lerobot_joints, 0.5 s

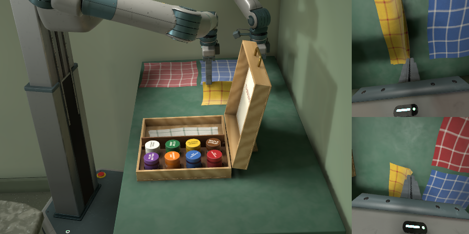R joints 73 -7 -107 81 -105 73 -100, 493 167 863, 0 0 -100, -22 97 0, 2. L joints 80 27 -112 74 88 -62 62, 684 210 862, 0 0 -100, -22 97 0, 2. Torso joints 848. Base. Camera 811 -1515 1751, -23 82 -52, 97 24 -5
{"right_j1.pos": 73.0, "right_j2.pos": -7.0, "right_j3.pos": -107.1, "right_j4.pos": 80.7, "right_j5.pos": -105.3, "right_j6.pos": 73.0, "right_j7.pos": -100.3, "right_grip.pos": 1, "left_j1.pos": 80.1, "left_j2.pos": 27.3, "left_j3.pos": -112.2, "left_j4.pos": 73.7, "left_j5.pos": 88.2, "left_j6.pos": -61.8, "left_j7.pos": 61.7, "left_grip.pos": 2, "t1.pos": 848.0, "forward.pos": 0.0, "left.pos": 0.0, "turn_left.pos": 0.0}

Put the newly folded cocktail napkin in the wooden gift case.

{"right_j1.pos": 77.4, "right_j2.pos": -2.4, "right_j3.pos": -105.1, "right_j4.pos": 89.8, "right_j5.pos": -103.0, "right_j6.pos": 75.8, "right_j7.pos": -97.5, "right_grip.pos": 0, "left_j1.pos": 84.8, "left_j2.pos": 26.3, "left_j3.pos": -112.2, "left_j4.pos": 78.2, "left_j5.pos": 90.0, "left_j6.pos": -64.9, "left_j7.pos": 65.8, "left_grip.pos": 4, "t1.pos": 846.5, "forward.pos": 0.0, "left.pos": 0.1, "turn_left.pos": 0.0}
